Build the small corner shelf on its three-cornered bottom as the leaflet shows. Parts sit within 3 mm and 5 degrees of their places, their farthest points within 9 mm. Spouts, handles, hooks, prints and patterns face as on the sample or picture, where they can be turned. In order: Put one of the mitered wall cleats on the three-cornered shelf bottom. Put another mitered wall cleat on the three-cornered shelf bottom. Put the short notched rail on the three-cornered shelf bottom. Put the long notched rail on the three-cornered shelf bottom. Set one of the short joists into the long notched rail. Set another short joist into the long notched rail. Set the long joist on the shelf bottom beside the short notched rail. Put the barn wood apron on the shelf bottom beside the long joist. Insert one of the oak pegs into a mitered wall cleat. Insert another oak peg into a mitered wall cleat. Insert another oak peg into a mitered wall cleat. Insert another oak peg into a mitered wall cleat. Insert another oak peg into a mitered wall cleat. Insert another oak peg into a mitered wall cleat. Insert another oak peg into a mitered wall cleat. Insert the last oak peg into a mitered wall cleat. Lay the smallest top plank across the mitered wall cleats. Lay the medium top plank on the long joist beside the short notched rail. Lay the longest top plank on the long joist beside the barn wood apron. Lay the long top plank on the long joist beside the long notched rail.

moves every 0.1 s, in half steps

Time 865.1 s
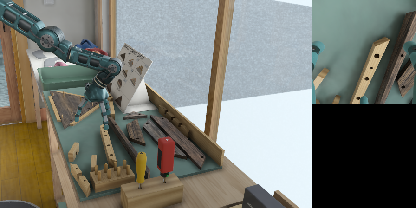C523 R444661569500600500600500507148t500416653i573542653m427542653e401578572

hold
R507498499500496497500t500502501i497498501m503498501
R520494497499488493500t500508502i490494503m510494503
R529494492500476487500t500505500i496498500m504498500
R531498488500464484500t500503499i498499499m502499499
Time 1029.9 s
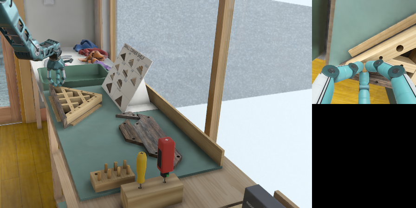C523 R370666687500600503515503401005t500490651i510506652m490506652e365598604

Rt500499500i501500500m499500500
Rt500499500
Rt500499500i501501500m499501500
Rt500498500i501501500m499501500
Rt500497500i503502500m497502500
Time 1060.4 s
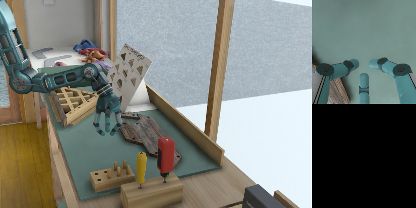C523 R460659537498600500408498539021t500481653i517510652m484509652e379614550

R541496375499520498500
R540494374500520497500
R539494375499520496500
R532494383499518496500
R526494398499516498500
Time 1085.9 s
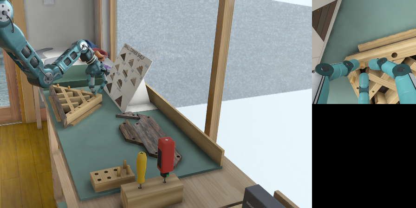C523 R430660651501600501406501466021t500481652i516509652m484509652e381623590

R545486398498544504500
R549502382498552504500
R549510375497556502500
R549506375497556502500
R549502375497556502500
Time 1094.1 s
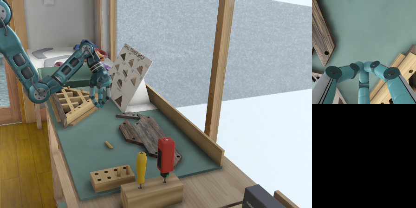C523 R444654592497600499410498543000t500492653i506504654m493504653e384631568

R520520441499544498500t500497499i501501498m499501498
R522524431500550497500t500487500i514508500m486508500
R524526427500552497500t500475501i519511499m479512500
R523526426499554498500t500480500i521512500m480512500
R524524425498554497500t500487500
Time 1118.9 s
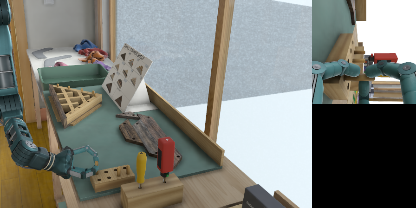C523 R458666491600503507507414449017t500483636i511507636m483510637e369634533

Ri509505500
Ri506503501
Ri502501500
hold
R494500499
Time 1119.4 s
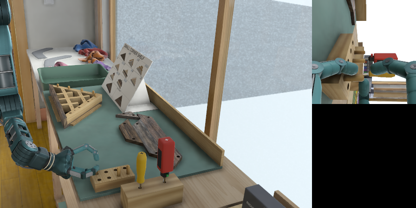C523 R458666491600503507507414449024t500480637i518510636m483510637e369634533

R483500498
R473498498
R469496499
R474484500
R486460498498498501500
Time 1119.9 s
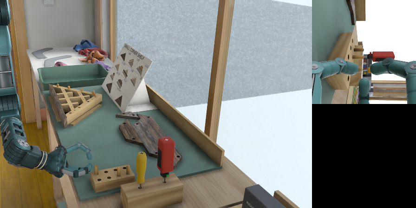C523 R452664491600504507507414449024t500480637i518510636m483510637e367635535

R499450498491490507500
R506464498475480517500
R512484496461470525500
R511496491455466530500
R508500488455466533500
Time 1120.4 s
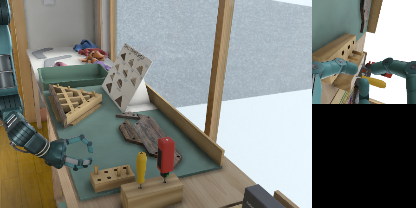C523 R453658490595523522529408474024t500480637i518510636m483510637e371633530

R505498491456464532500
R508494494455464530500
R509492495454464529500
R511492494452464530500t500495500i504502500m496502500
R511496494454464532500t500489501i509505500m491505500
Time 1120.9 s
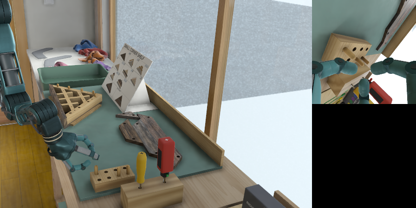C523 R455658488571562533555422528028t500477637i519511636m481511637e381629523

R512498496456464532500t500486503i513507505m487508504
R512496498456462532500t500487507i512507508m487507508
R510494500458462534500
R508494501460462537500
R507494505461464538500t500497503i503502503m497502503
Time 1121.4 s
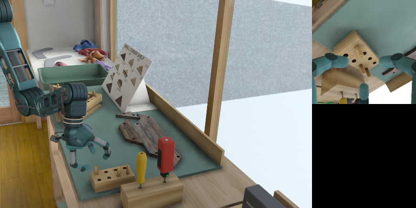C523 R456658488542587525557453568059t500462644i533519644m467519644e394624523

R506492508460464539500t500493508i507504508m494504508
R503490508461466538500t500488508i511506508m489506508
R502488509467468536500t500485505i514508505m487508505
R502488506475472530500t500487502i511506502m489506502
R502490503485480522500t500491500m493504500
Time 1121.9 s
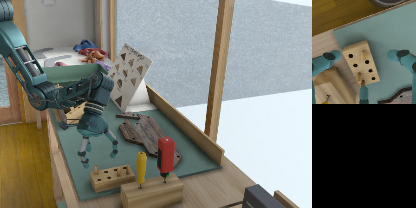C523 R456656489507600503542494591092t500446652i547527652m453527653e404621529

R501494502491486515500
hold
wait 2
Rt500499500i501501500m499501500
Rt500493502i506504501m494504501
Rt500485502i514508501m486508501
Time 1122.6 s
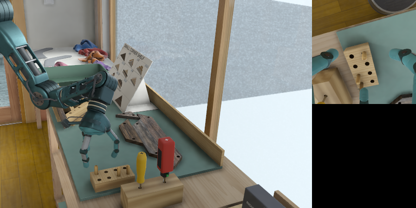C523 R456655489500600500536500593103t500440653i552530653m448530653e405620530

Rt500482501i519511500m481511500
Rt500483499i517510499m483510499
Rt500489499
Rt500494499
Rt500497499
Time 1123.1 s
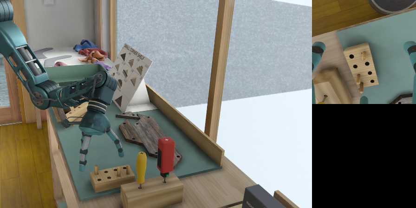C523 R456655489500600500536500593148t500417653i573542653m427542653e405620530

hold
Rt500510500i495497500m505497500
Rt500513500i491495500m509495500
R500502500t500512500i490495500m510494500
R500504500t500507499i491495499m509495499
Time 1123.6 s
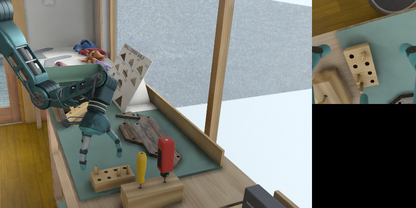C523 R456655489500600500536500593131t500428653i565537653m435537653e405620530

R500504500t500505500i491495500m509495500
R500504500t500504500i491495500m510494500
R500504500t500505500i490494500m510494500
R500506500t500506500i490494500m510494500
R500506500t500507500i490494500m510494500
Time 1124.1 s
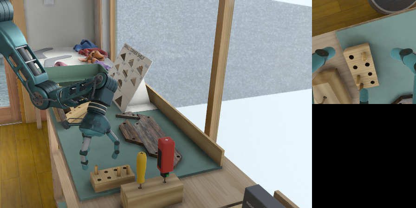C523 R456656489500600500536500593104t500436653i551529653m449529653e405620530

R500506500t500508500i490494500m510494500
R500504500t500508500i490494500m510494500
R500504500t500508500i490494500m510494500
R500506500t500508500i490494500m510494500
R500506500t500509500i489494500m511494500
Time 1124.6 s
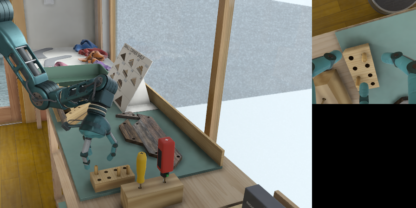C523 R456658489500600500536500593074t500448653i536521653m464521653e405620531

R500504500t500512500i489494500m511494500
R500502500t500512500i489494500m511494500
R500502500t500512500i489494500m511494500
R500502500t500513500i490494500m510494500
R498502501t500513500i495497500m505497500
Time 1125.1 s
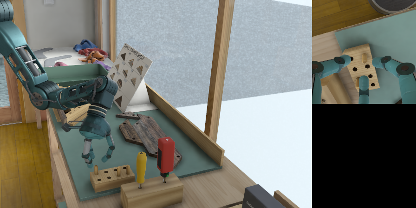C523 R456659489500600500536500593038t500466653i521512653m479512653e405621531

Rt500513500i496498500m504498500
R500500500t500502499i496498498m504498498
Rt500506497i489494495m510494495
Rt500504500i499500500m501500500
R500506500t500507498i494497497m506497497
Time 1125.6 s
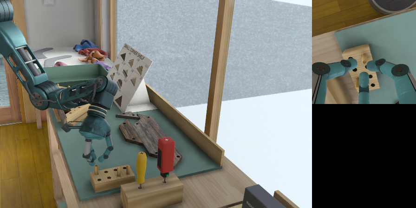C523 R456659489500600500536500593016t500479651i512507650m488507650e404621531

R500520500t500511496i489494494m511494494
R500532500t500500501i504502502m496502502
R501532502
R501524502
hold
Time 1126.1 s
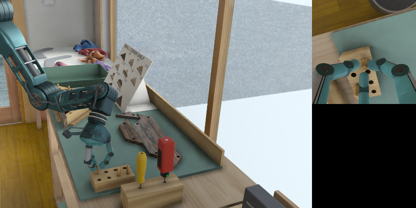C523 R457665489500600500536500593020t500481652i515509652m485509652e403621531

Ri501501500
hold
Rt500505500i495497500m505497500
hold
Rt500505500
Rt500505500i495497500m505497500
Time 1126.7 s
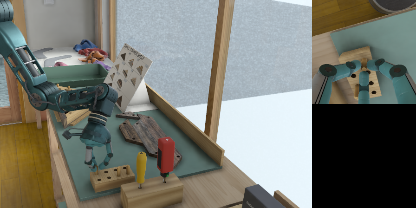C523 R457665489500600500536500593012t500485653i512507653m488507653e403622531

Rt500505500i495497500m505497500
Rt500501500i499499500m505497500
Rt500504498i494497497m505497497
Rt500510494i486492491m513493491
Rt500516491i479488486m519489486
